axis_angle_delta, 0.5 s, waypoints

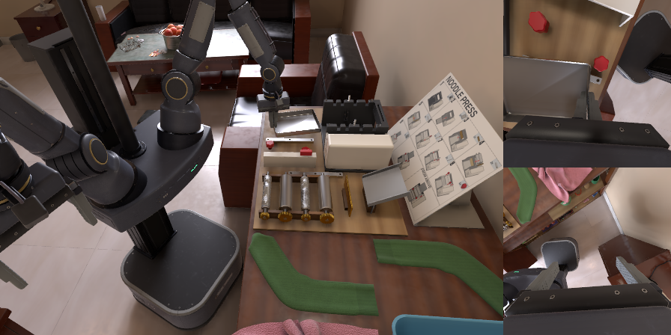R 363 -406 394, 0 0 -100, 0 -100 0, 110. L 298 388 76, 0 1 -100, -79 -61 0, 2. Base. Camera 766 -461 786, -41 59 -69, 85 52 -6

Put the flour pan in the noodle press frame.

right position: 0.0 0.0 0.0; rotation: -0.08 -1.00 0.04 0.1
left position: 2.1 0.2 -2.5; rotation: 0.00 -0.01 -1.00 12.0; gripper: 0.0
base: 0.0 0.0 0.0
